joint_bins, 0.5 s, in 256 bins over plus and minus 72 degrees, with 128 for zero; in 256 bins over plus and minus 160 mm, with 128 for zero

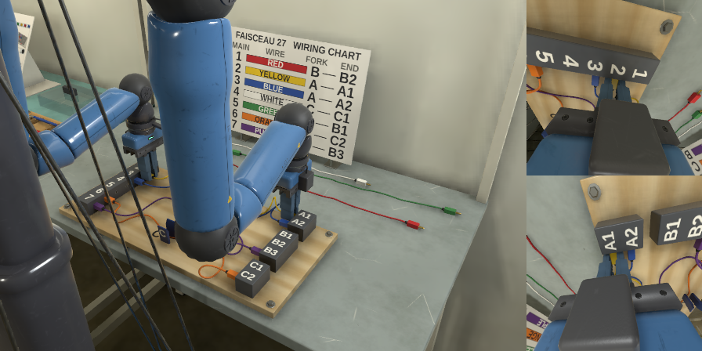R joints -4 -7 113 1 -106 95, 385 -188 896, 0 2 -100, -100 0 0, 11. L joints -4 -15 120 1 -105 94, 339 195 895, 0 -1 -100, 100 0 0, 11. Torso joints 768. Base. Camera -378 -611 1534, 71 46 -53, 54 -84 0

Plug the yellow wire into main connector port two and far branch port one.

127 128 128 128 128 128 57 127 128 128 128 128 129 57 128 128 128 128
